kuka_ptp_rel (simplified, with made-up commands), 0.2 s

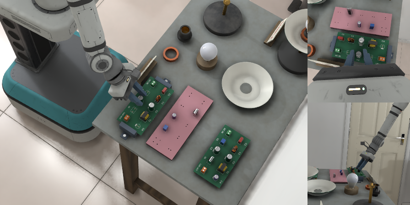R joints 32 27 129 98 23 44, 522 -189 857, 56 10 -82, 18 -98 0, 26. Torso joints 456. Camera 883 -785 2357, -19 37 -91, 87 50 2

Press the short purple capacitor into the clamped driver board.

PTP_REL {A1 -0.01, A2 -0.63, A3 -0.05, A4 -1.52, A5 -0.09, A6 1.66}
GRIP(24.3)
